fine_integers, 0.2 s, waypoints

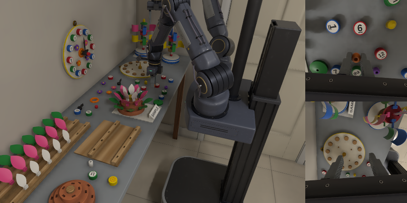R 503 -461 302, 0 1 -100, -96 -27 0, 57. L 389 -93 48, 0 0 -100, -3 -100 0, 19. Base. Camera 52 1056 680, 24 -81 -53, -95 -31 4
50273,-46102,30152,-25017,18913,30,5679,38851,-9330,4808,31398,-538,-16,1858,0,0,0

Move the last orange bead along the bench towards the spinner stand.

50245,-46097,30167,-25022,18919,16,5679,38822,-9221,4038,31385,-537,23,0,-9,10,-1
